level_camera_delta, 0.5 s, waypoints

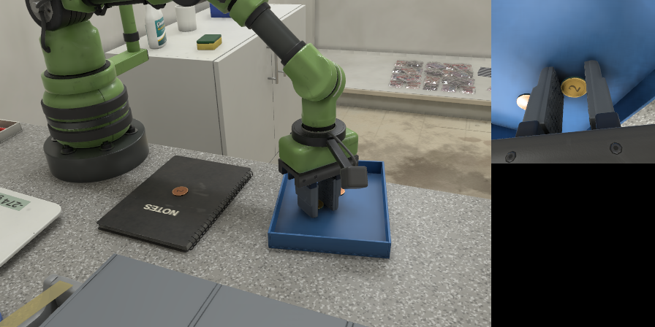R 78 370 535, 0 100 0, -89 0 -45, 23. Camera 387, -3 49 87, 100 7 0

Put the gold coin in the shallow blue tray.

R500497500500500500513
